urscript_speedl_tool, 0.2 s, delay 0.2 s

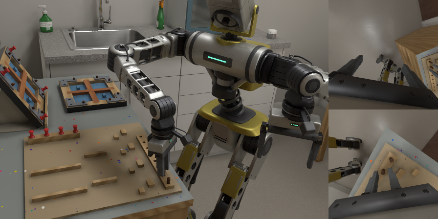R 32 627 844, 7 100 -2, -41 0 -91, 27. L 329 467 700, 0 100 0, -96 0 30, 110. Base. Camera 671, 2 45 89, 100 -6 0

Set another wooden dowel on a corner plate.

speedl(in_tool([0.000, -0.002, 0.001, 0.00, 0.00, 0.00]), a=5) # right
rq_move(253) # right
speedl(in_tool([0.000, 0.000, 0.000, 0.00, 0.00, 0.00]), a=5) # left
rq_move(0) # left
set_base([0.000, 0.000, 0.00])
